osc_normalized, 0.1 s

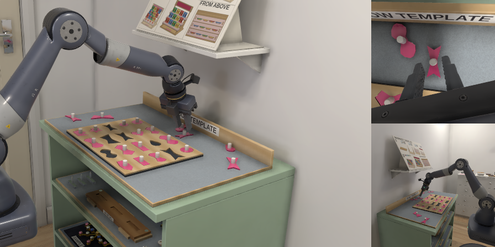R 685 -24 53, 40 15 -91, 35 -94 0, 30. Base. Camera -185 -1150 568, 58 74 -34, 80 -60 5

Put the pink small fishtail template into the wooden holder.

[0.009, 0.008, -0.040, 0.000, 0.000, 0.000, 0.52, 0.000, 0.000, 0.000]
